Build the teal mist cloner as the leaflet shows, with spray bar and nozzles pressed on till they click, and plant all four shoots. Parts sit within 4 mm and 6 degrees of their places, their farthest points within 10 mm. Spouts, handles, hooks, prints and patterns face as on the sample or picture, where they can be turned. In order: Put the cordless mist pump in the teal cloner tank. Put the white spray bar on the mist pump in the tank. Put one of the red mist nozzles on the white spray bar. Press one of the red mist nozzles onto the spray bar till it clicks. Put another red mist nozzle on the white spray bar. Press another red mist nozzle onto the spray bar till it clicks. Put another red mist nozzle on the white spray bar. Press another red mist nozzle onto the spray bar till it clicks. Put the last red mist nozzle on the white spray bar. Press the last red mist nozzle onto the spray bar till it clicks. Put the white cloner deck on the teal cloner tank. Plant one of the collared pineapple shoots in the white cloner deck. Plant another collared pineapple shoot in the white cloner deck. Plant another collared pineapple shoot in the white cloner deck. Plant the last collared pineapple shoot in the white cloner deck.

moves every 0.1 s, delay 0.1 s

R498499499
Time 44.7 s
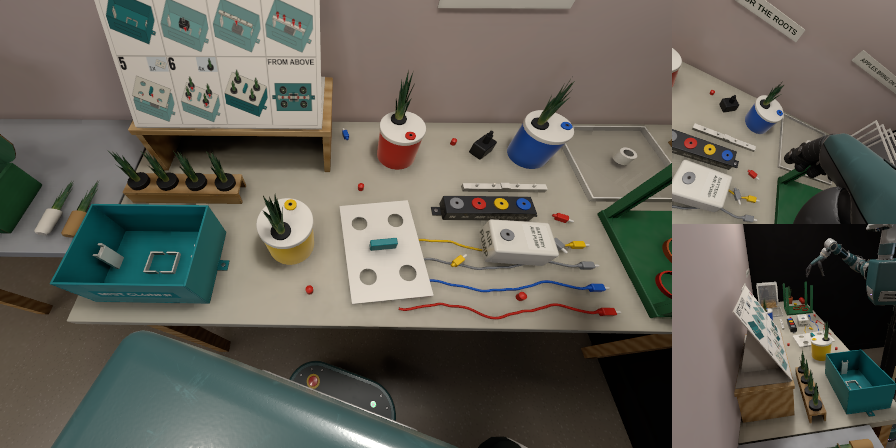C560 R604561295499600500532500595096t515488623i521606624m504606625r487607622l472604602e621550201 E519560

hold
Ri501500500r500489501l500498501
Ri502500500m501500500r500458494l502476507
Rm502500500r502436467l506446496
Rm502500500r503449447l507439468
Ri501500500r502476456l504462454
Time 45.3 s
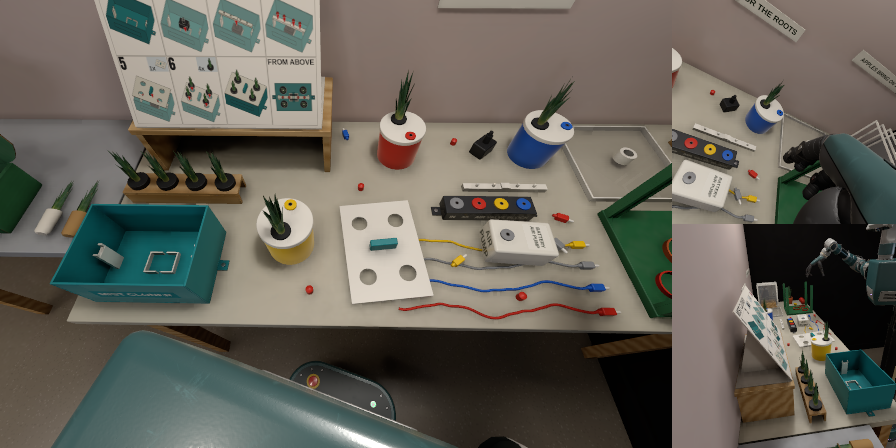C560 R604561295499600500532500595096t515488623i523605624m505606625r488563614l474578609e621550201 E519560

Rl502488463
Rl500500483
Rr500501495l501500494
R499502500r500500498
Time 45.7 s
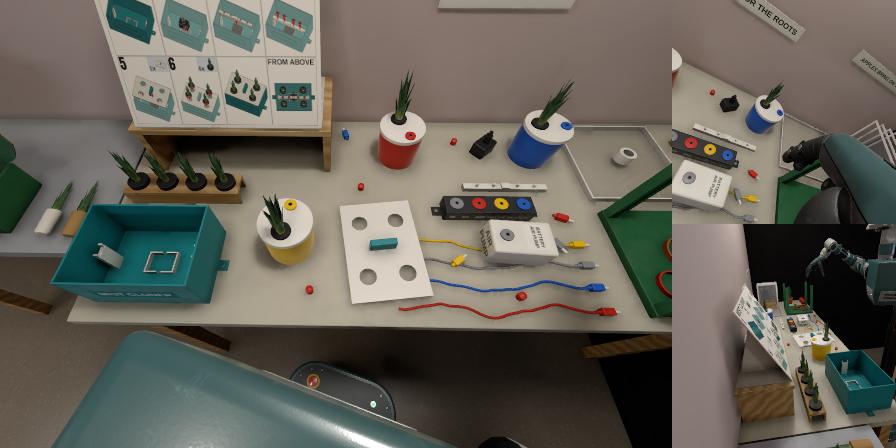C560 R604561295499600500532500595096t515488623i524605624m506606625r490539570l479539562e621550201 E519560

R499509500r500500498e499508497
R498518499r500500498e499517496
R498524499r500500498e499521496
R498525499e499520494
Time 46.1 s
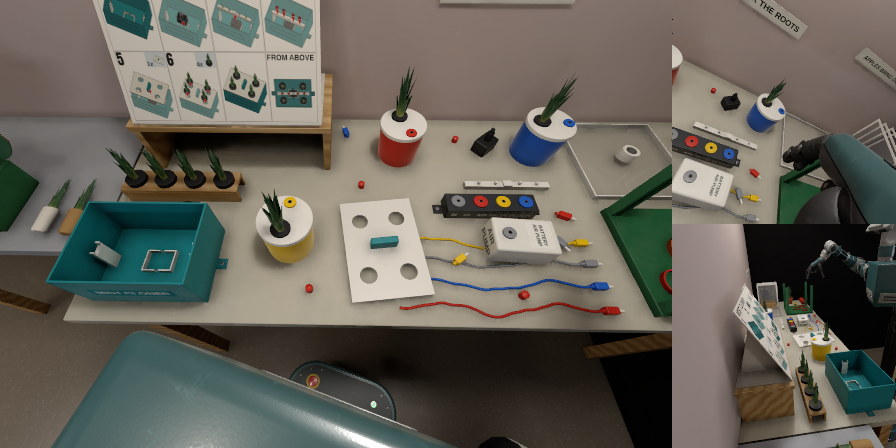C560 R604562295499600500532500595096t515488623i524605624m506606625r490540567l479539559e621550201 E519560

R498522499e499520496
R499517499e500521499
R499509500e501518502
hold
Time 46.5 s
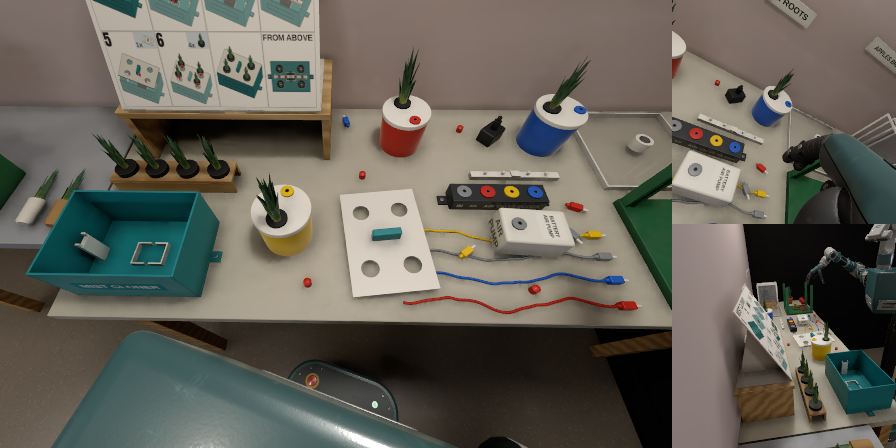C560 R604562295499600500532500595096t515488623i524605624m506606625r490540566l479539559e621550201 E519560

hold
hold
hold
hold
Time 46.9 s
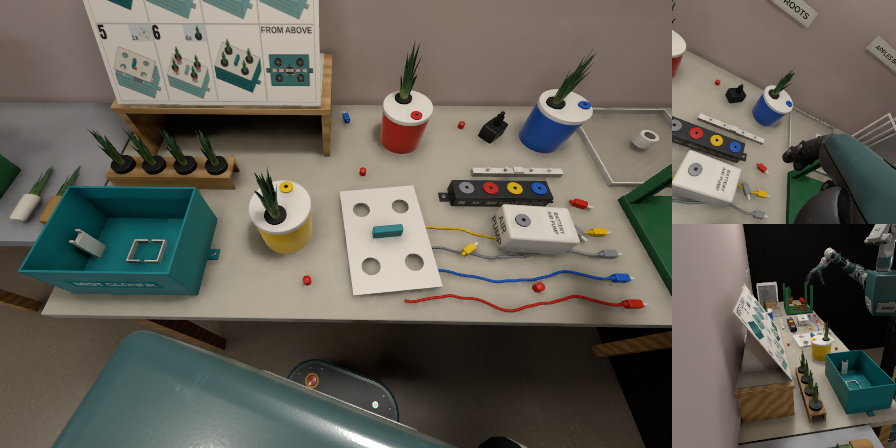C560 R604561295499600500532500595096t515488623i524605624m506606625r490540566l479539559e621550202 E519560

B500500502
B499499510
B497498521
B496497532
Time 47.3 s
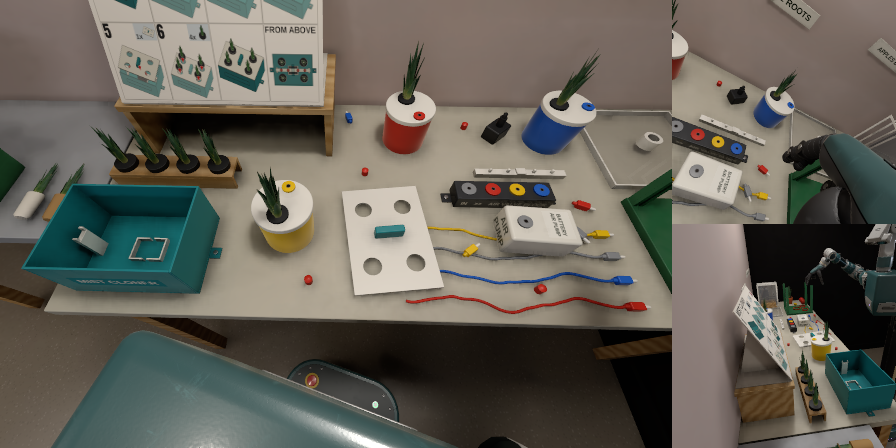C560 R605561295499600500532500595096t515488623i524605624m506606625r490540566l479539559e621550201 E519560

B495496542
B493494551
B492493559
B492493566
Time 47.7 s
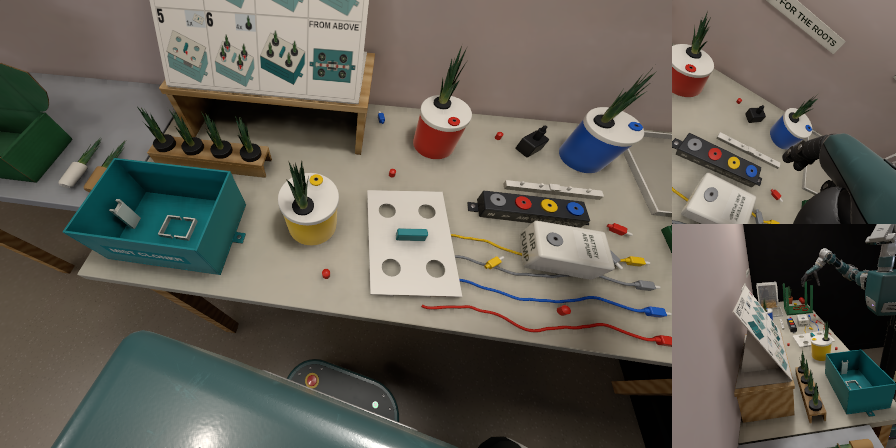C560 R605561295499600500532500595096t515488623i524605624m506606625r490540566l479539559e621550199 E519560

B492493572
B491492576
B490491579
B490491580
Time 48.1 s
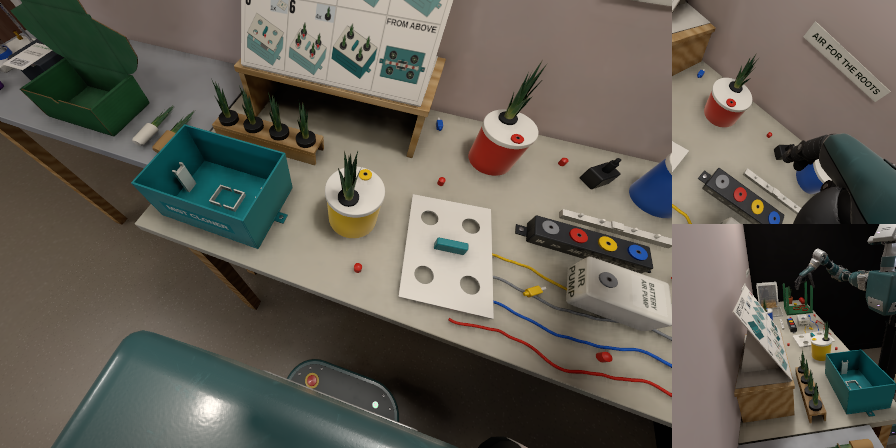C560 R604561295499600500532500595096t515488623i524605624m506606625r490540566l479539559e621550198 E519560

B490491580
B490492578
R498500500 B491492575
B492493570
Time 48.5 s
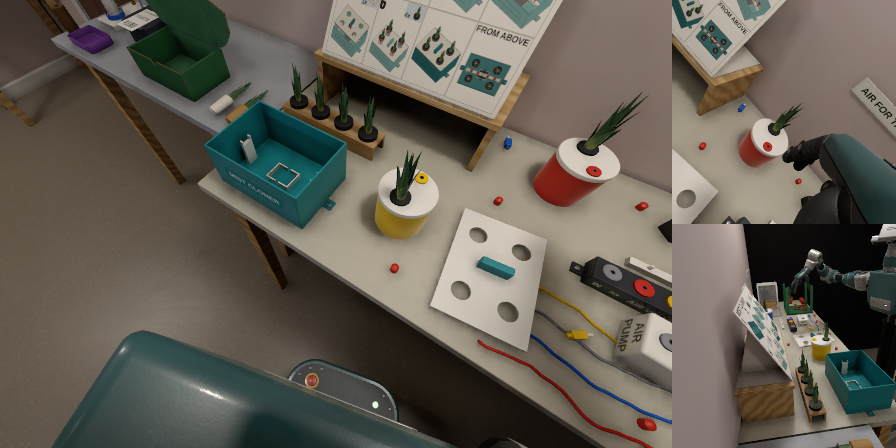C560 R604561295499600500532500595096t515488623i524605624m506606625r490540566l479539559e621550199 E519560

B492493564
B493494556
B494495548
B495496538
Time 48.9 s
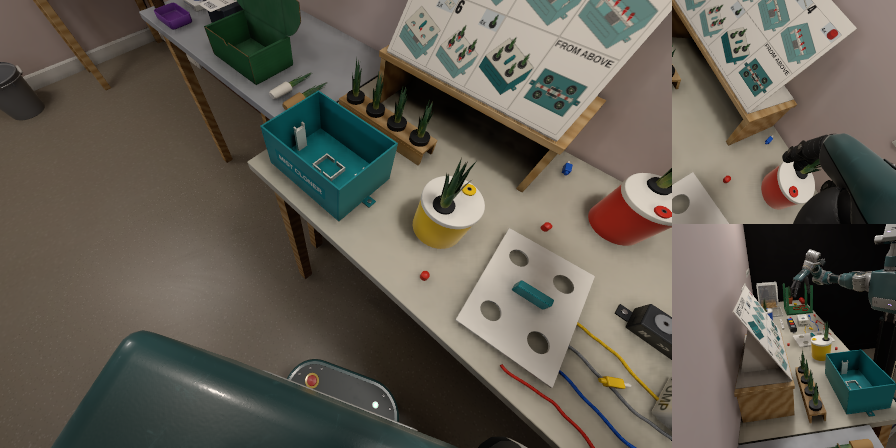C560 R604561295499600500532500595096t515488623i524605624m506606625r490540566l479539559e621550200 E519560

B496497529
B498498518
hold
hold
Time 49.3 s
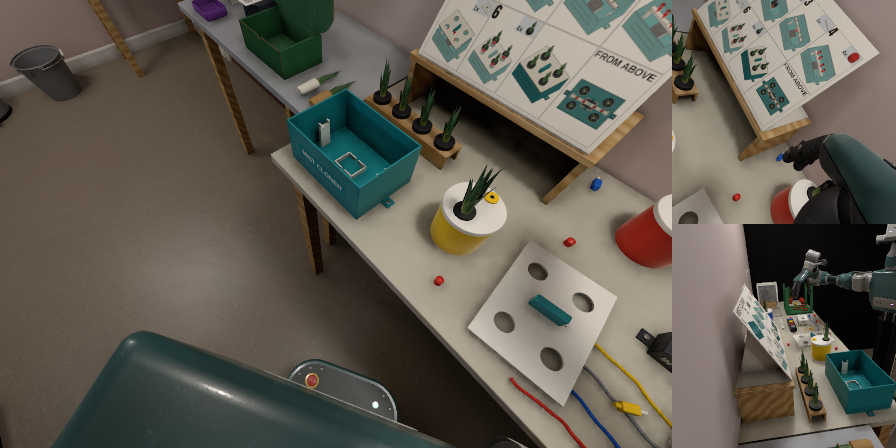C560 R604561295499600500532500595096t515488623i524605624m506606625r490540566l479539559e621550201 E519560

hold
hold
hold
E492499
E468498
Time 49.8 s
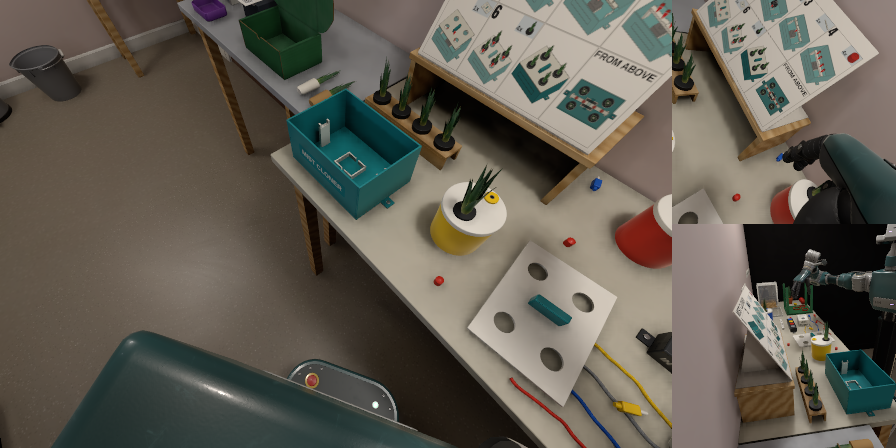C560 R604561295499600500532500595096t515488623i524605624m506606625r490540566l479539559e621550201 E519560

E435496
E404494
E385493
E384493
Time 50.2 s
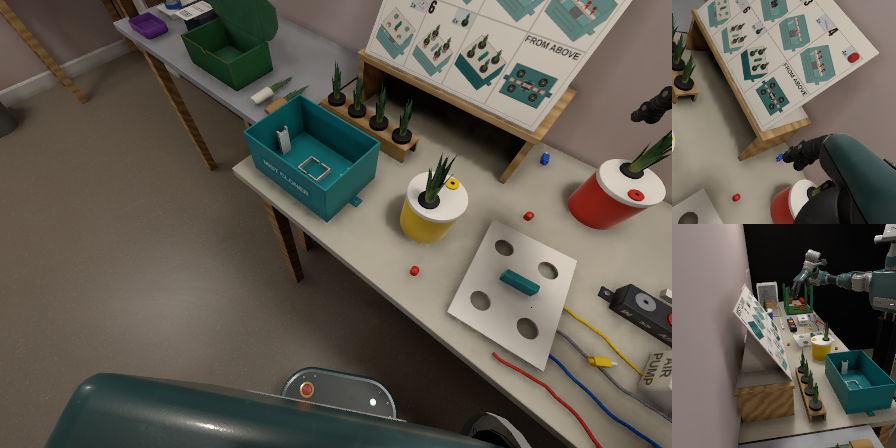C559 R589561316499600500510500599096t515488623i524605624m506606625r490540566l479539559e625550228 E506559

E401494
E435496
hold
hold
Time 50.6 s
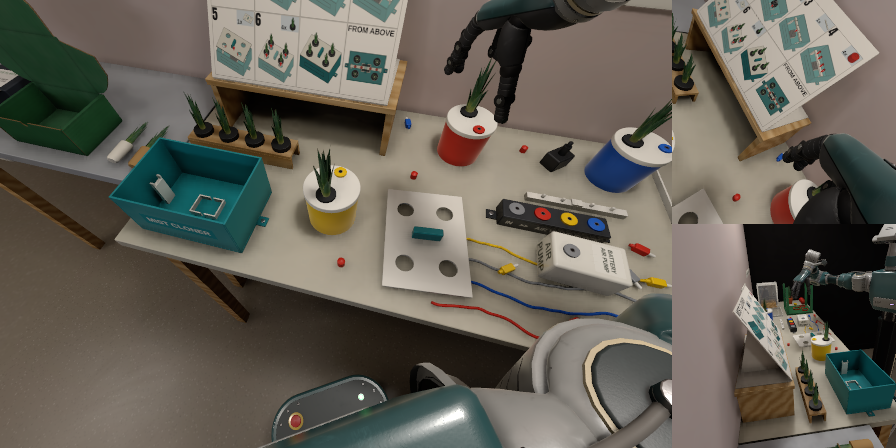C558 R545562345499600500467500594096t515488623i524605624m506606625r490540566l479539559e615551281 E481558

hold
hold
hold
hold
R507504502t500502500i500496501m500498500
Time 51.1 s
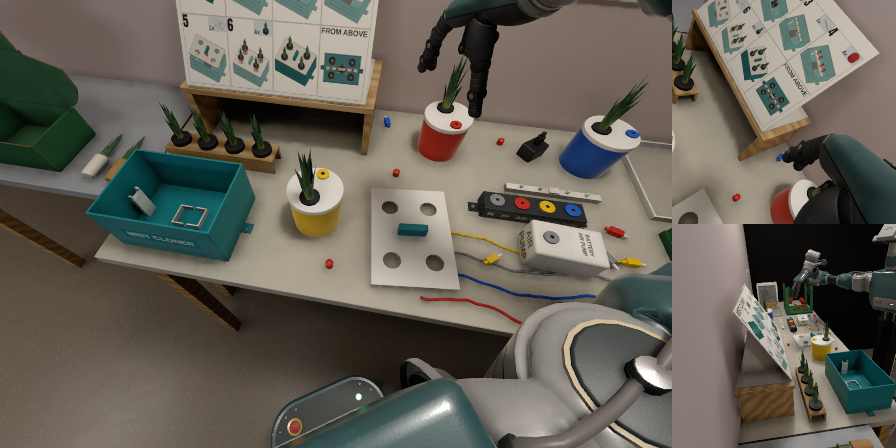C557 R539562347499600500463500593096t515488623i524605624m506606625r490540566l479539559e613551286 E478557

R515509507501499499500t500507501i500490501m500493500
R526515512501499498500t500511501i500486501m500488500
R533520516501498498500t500514501i500488500m500488500
R538524518501498498500t500512500i500489500m500488500
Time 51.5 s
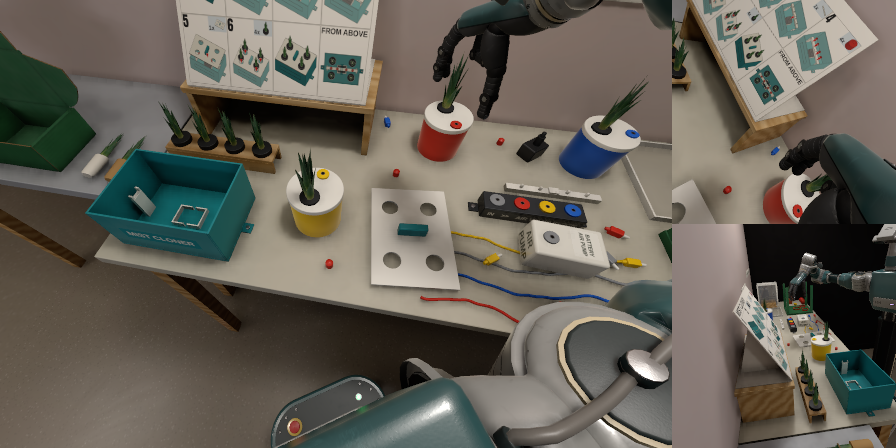C557 R548567351501600500462500592083t515497624i524593626m506597625r490540566l479539559e615549280 E478557

R540525519501498498500t500511500i500489500m500488500
R540525520501498497500t500512500i500490500m500488500
R540525520502498497500t500506500i500496500m500495500
R540525520502498498500t500504500i500498500m500495500
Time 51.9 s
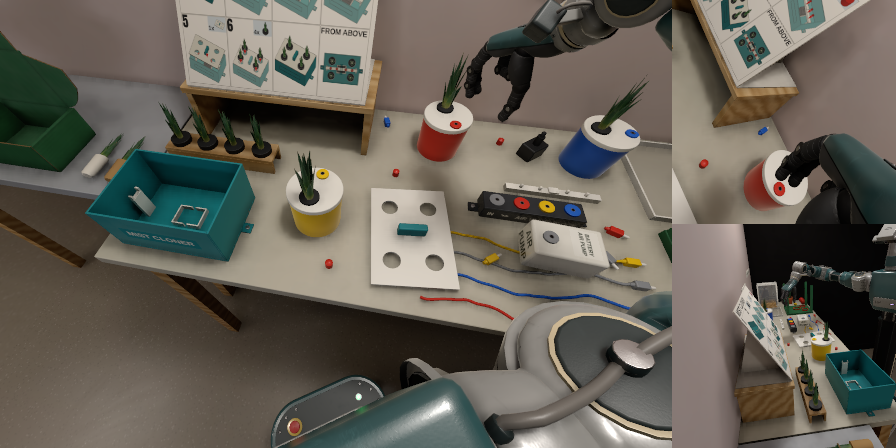C557 R565578360504600501458501591055t515511624i524580626m506582625r490540566l479539559e618545271 E478557

R540524519502499498500t500499500i500499500m500499500
R540524520502499497500t500505500i500496500m500496500r500501499l500500499
R539525520501498497500t500501500i500499500m500499500r500501500l500501500
R539525520501498498500t500506499i500497499m500496499r500501499
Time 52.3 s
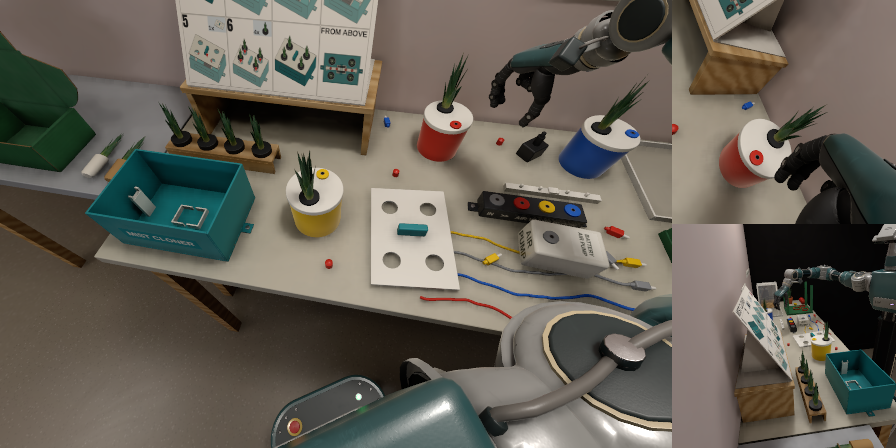C557 R583589369508600504456500590049t515514624i524578626m506579625r490540566l479539559e619544268 E478557

R540525520502498498500t500499500i500501500m501500500r500500501l500500501
R540525519502498497500t500499500
R540525519502498497500m500501500
R540524520502498497500i500501500
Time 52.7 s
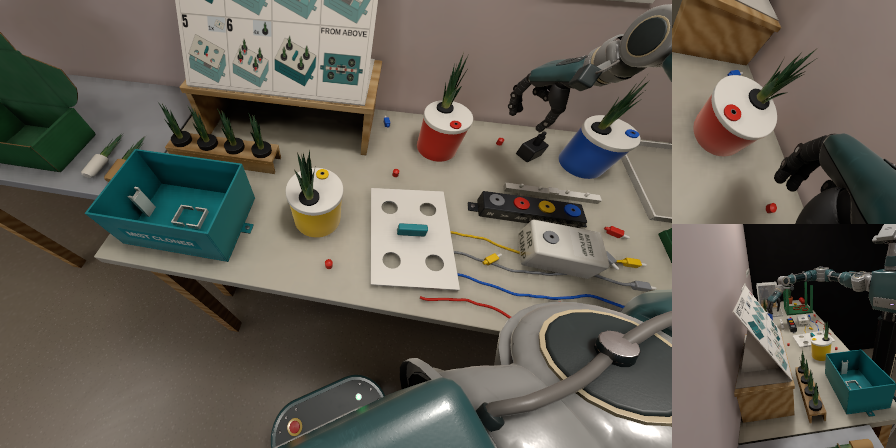C557 R601601378511599505454500589048t515515624i524578626m507579625r490540566l478539560e618546273 E478557

R539524520
R537524518501498498500
R534522516502498497500
R525515512
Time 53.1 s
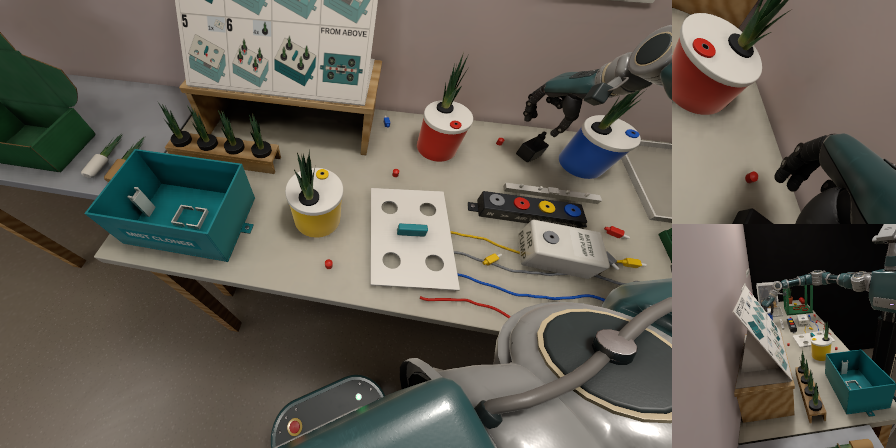C557 R618612387513599507451500587049t515515624i524579625m506579625r490540567l478539560e615552282 E478557

R516509507
R507504503
hold
hold
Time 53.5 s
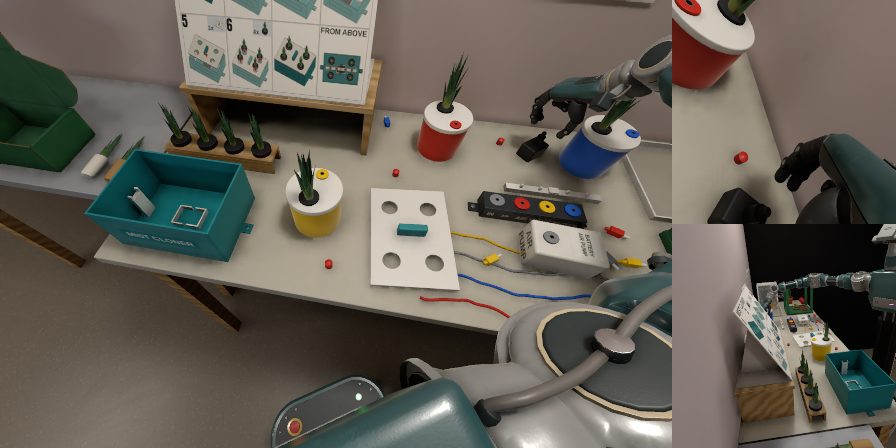C557 R624616391515599508451500587049t515515624i524579625m506579625r490540567l478539560e612555287 E478557

R499498498
hold
hold
R499498498
R499497497
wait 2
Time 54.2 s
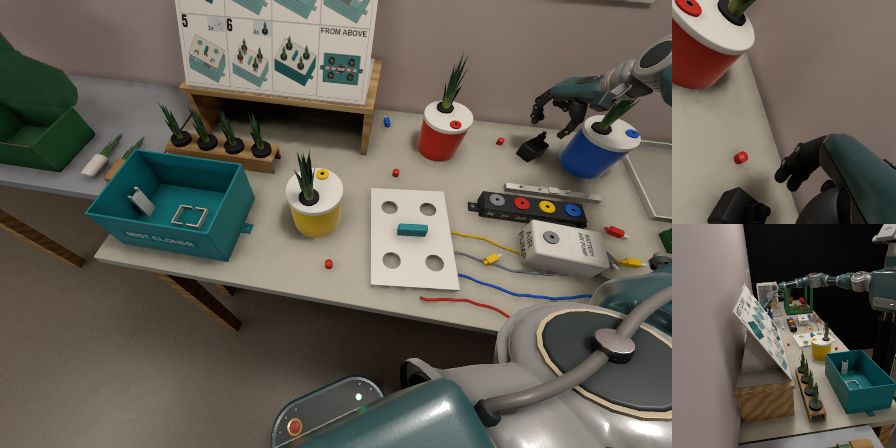C557 R624615390515599508451500587049t515515624i524579625m506579625r490540567l478539560e612555287 E478557

hold
R499508499
R499518498
R500528498500501499500
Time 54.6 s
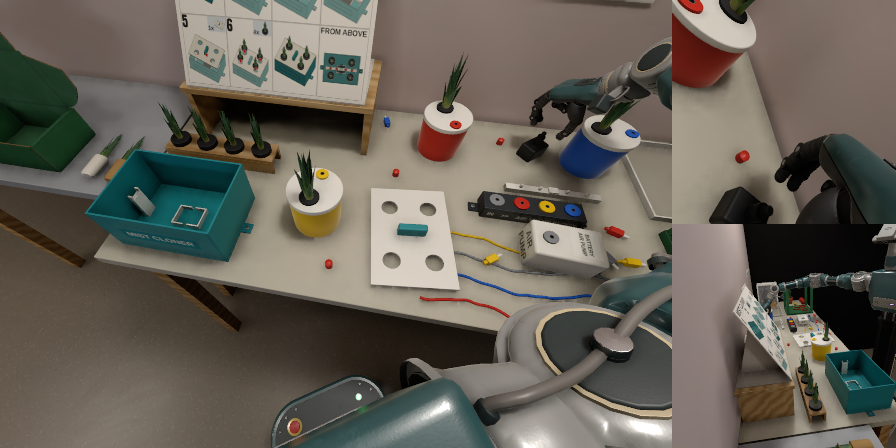C557 R624618390515599508451500587049t515515624i524579625m506579625r490540567l478539560e612555287 E478557

R500531498
R499525499
R499517499t500503500i500497500m500498500
R499508498t500509500i500492500m500492500
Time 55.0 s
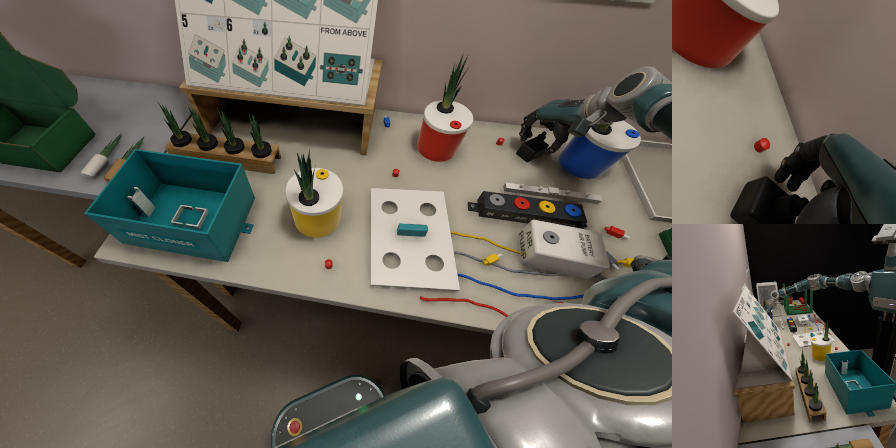C557 R625629390516598508452500588049t515515624i524579625m506579625r490540567l478539560e610558289 E478557

R499503498t500503500i500499500m500499500r500500499
Rt501512498i500495499m500495499r500500498l501500498
Rt501519496i499492498m500492498r500500497l501500497
Rt502528492i499485497m500486496r500500497
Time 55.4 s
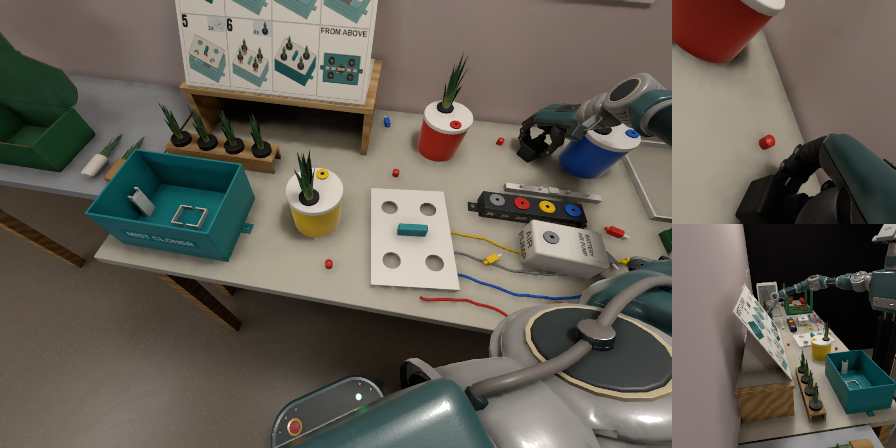C557 R625631390516598508452500588037t515522624i524574625m506574625r490540565l479539559e610559290 E478557

Rr500500497l501500497
Rt502526492i499485497m499486496r500500497
Rr500500497l501500498
R498497498i498486497r500500497l500500498
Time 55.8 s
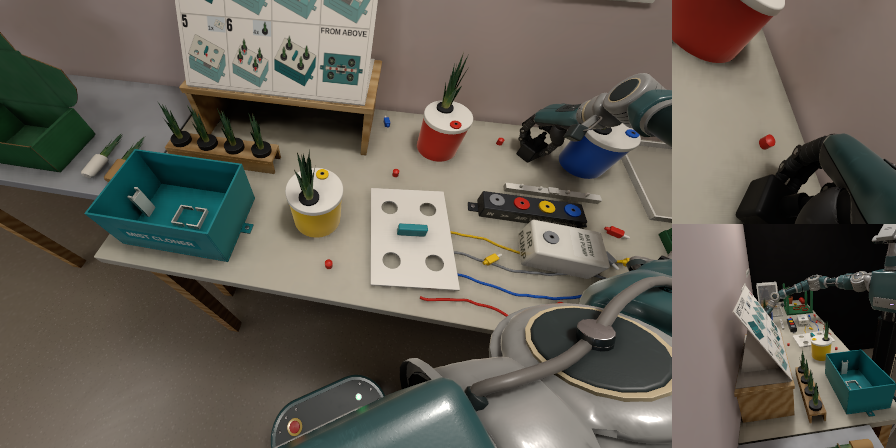C557 R625631390516598508452500588034t515523624i524572625m506573625r490540562l479539555e610559290 E478557

R498489498l500500498
R496477498t503527492r500501497l500500498
R488465495501501500500
R477457492501502500500
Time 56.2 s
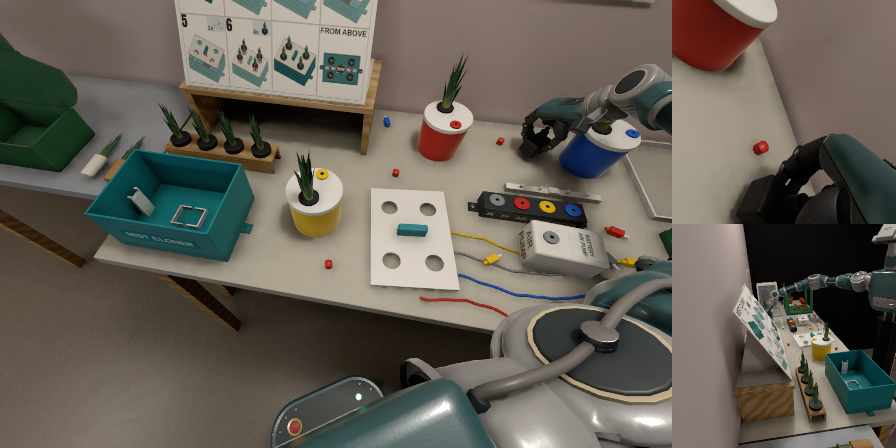C557 R623625390516598508452501588034t515523624i523572625m506572625r490540559l479539553e611558288 E478557

R466458490501503500500r500501498l500501499
R458464489501504500500
R453471488501505500500
R451475487501505500500t502527492r499501499l500501499e505495489
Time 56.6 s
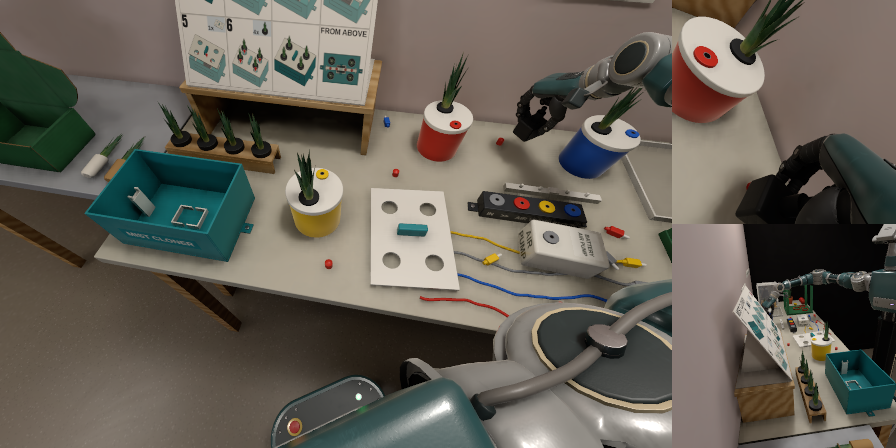C557 R608609386516598509456499590034t516523624i523572625m506572625r490541557l479540552e615550280 E478557

R449479486501505500500e503499493
R448481487501505500500
R448483486501505500500
R447484486501505500500
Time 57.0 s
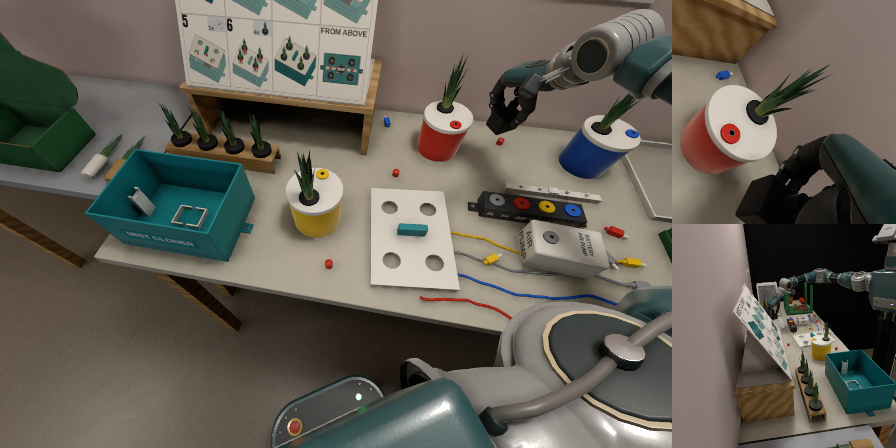C557 R587601381518598510463498593034t516523624i523572625m506572625r490542556l478541551e617549276 E478557

R447484486501505500500
R447484486501505500500
R447484486501505500500
R447484486501505500500
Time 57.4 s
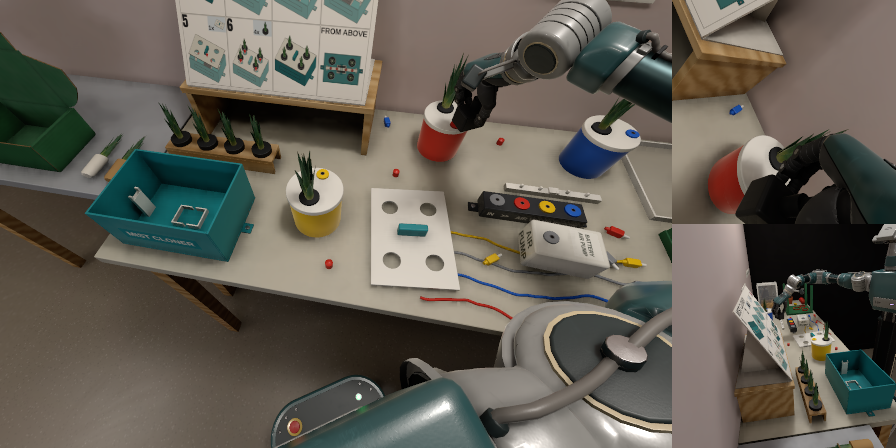C557 R564594375519598510470496595034t516523624i523572625m506572625r490542556l478541551e615550281 E478557

R447485486501505500500
R447485486501505500500
R447485486501505499500e476511538
R447485486501505499500
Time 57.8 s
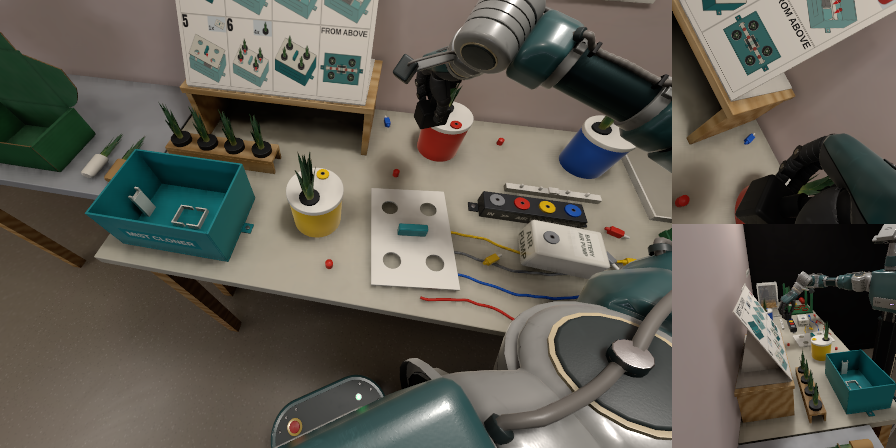C557 R542588370520597510477494597034t516523624i523572625m506572625r490542556l478541551e608556294 E478557

R447485486501505499500t501527492r500501500l500501500
R447487486501505500500
R447487486501505500500
R446488486501504499500
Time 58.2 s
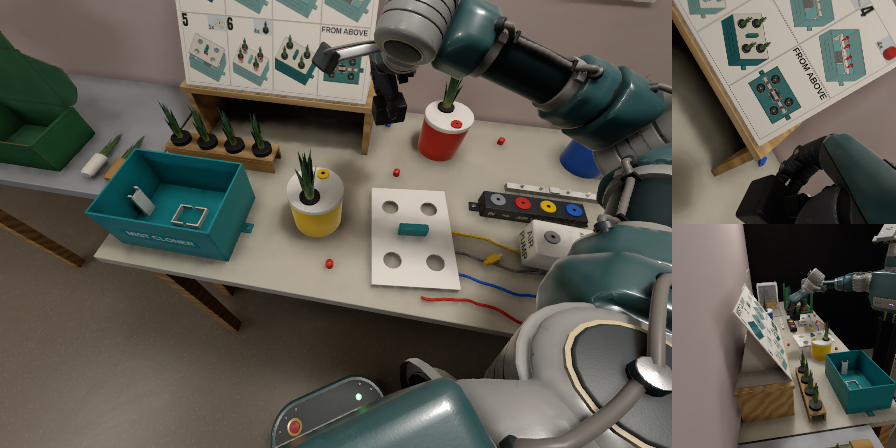C557 R520581364521597511484493598034t515523624i523572625m506572625r490543556l478542551e593559312 E478557

R446489486501504499500e450488532
R446491486501505499500e451474527
R446491485501505499500
R445492485501505500500
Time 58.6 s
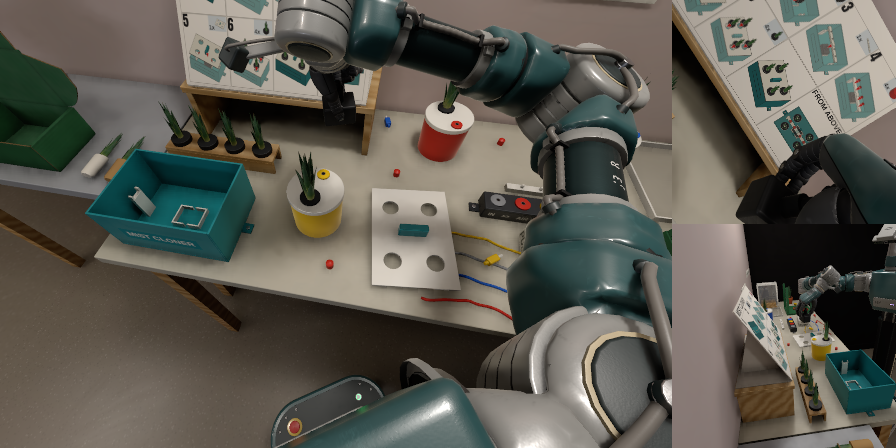C557 R497577358524597511491491599034t515523624i523572625m506572625r490543556l478542551e571555326 E478557

R445494485501505500500
R446496485501505499500e450442504
R446497485501505499500e449440498
R446498485501505500500e445458494
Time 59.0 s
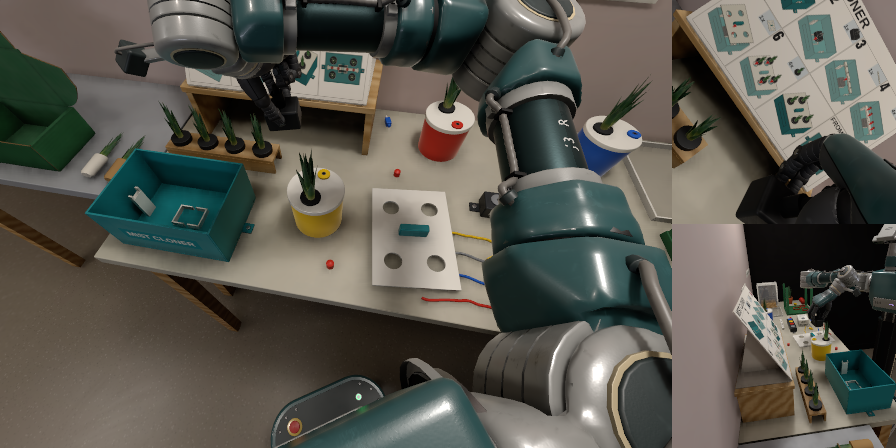C558 R474576352526596511499489599034t515523624i523572625m506572625r490543556l478542551e547542332 E478557

R445504485500505500500e441469490
R445507486501505500500e440471484
R447510486501504500500e440478480
R448514486501504499500e442493480
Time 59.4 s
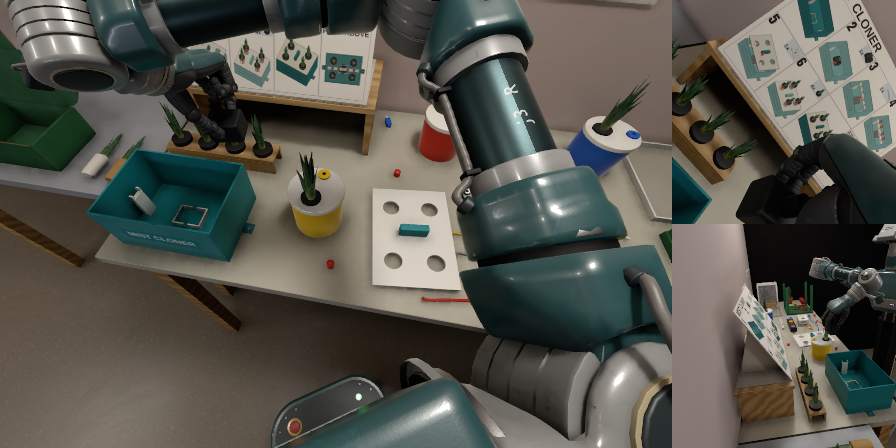C557 R451578347527596509506488599034t515523624i523572625m506572625r490543556l478542551e522525327 E478557

R451520487501505499500e443513483
R453527487501504500500e449535488
R458534489501503500500e455549490
R465540490501503500500e460552488
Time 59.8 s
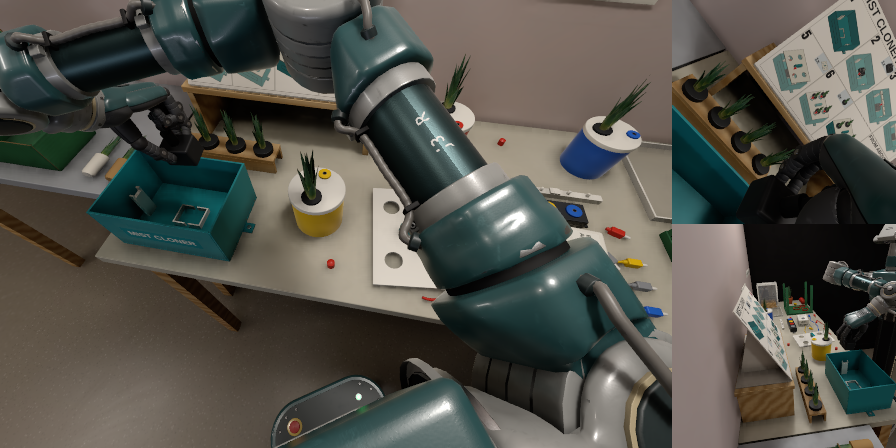C557 R430588342529595509513487598034t515523624i523572625m506572625r490543556l478542551e498530320 E478557

R473546492501503500500e469552487
R480549494501502500500e476549487
R487550496501501500500e485545488
R493547497e491540490
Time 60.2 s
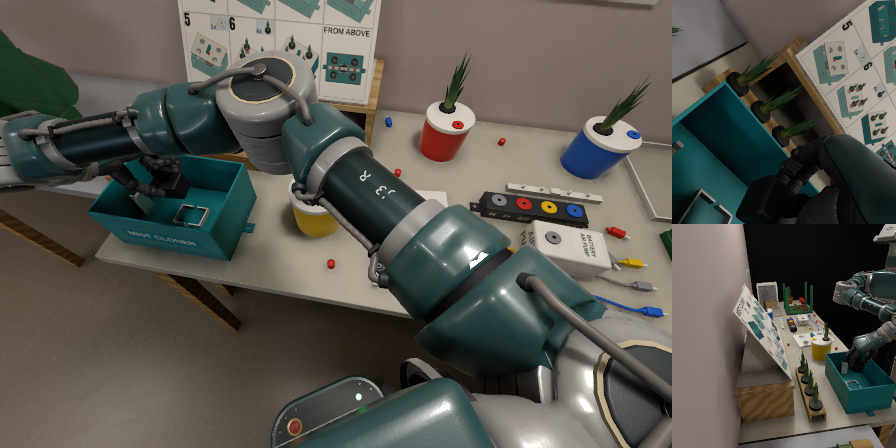C557 R419608339530595508516486598034t515523624i523572625m506572625r490543556l478542551e485551315 E478557

R498536498e496532493
R500524499
R501511499
R501502499
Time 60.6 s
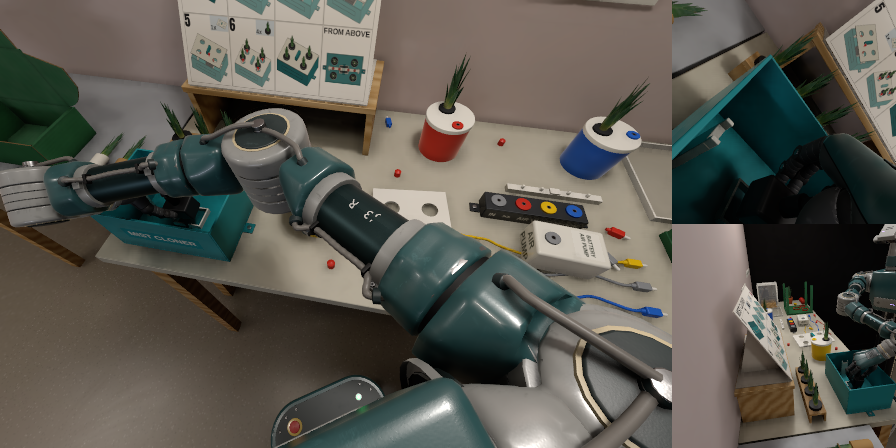C557 R418622338530595509516486598034t515523624i523572625m506572625r490543556l478542551e482565311 E478557

R501499499500501500500
hold
hold
hold
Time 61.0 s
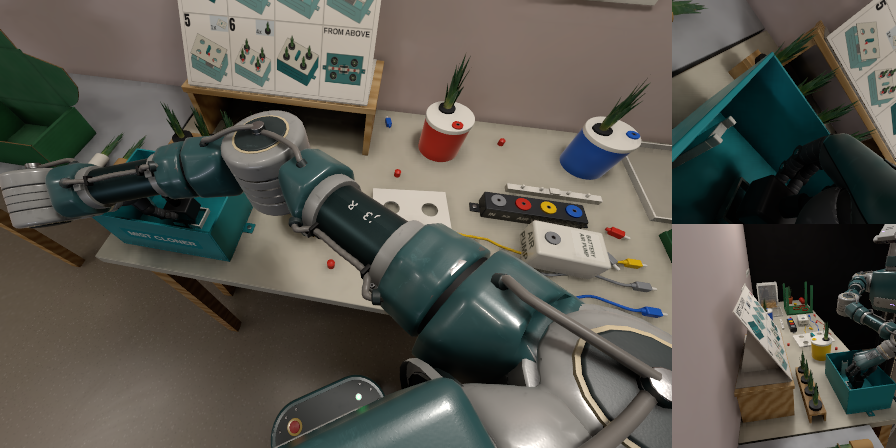C557 R418622338530595508517486598034t515523624i523572625m506572625r490543556l478542551e482566311 E478557

hold
R501499500
R502500500
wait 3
R501501500500500502500
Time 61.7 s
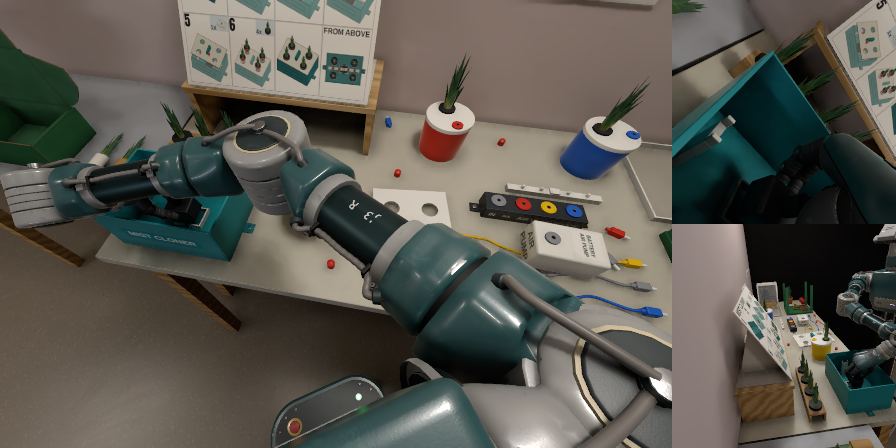C557 R418623339530595508517486598034t515523624i523572625m506572625r490543556l478542551e482566311 E478557

R502504501500501503500
R501505501
R500505500
R499504498
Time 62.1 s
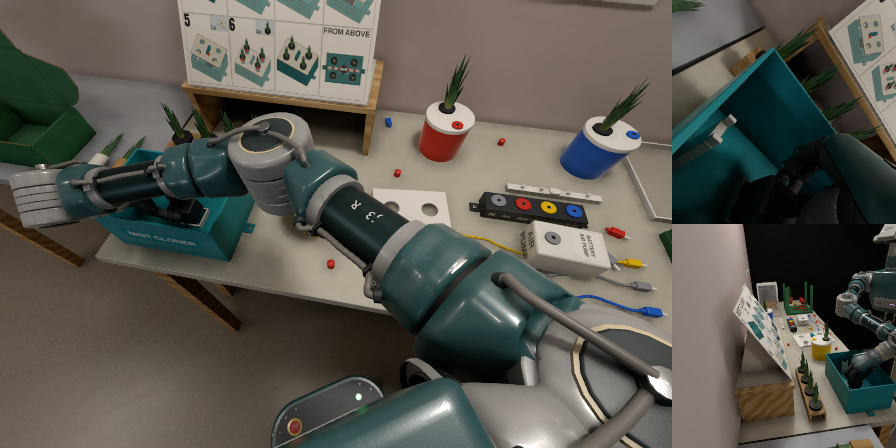C557 R418625339528596508518487597034t515523624i523572625m506572625r490543556l478542551e483567312 E478557

R499504498500500501500
R501504500497500504500
R504505502494500507500
R505506503492500509500
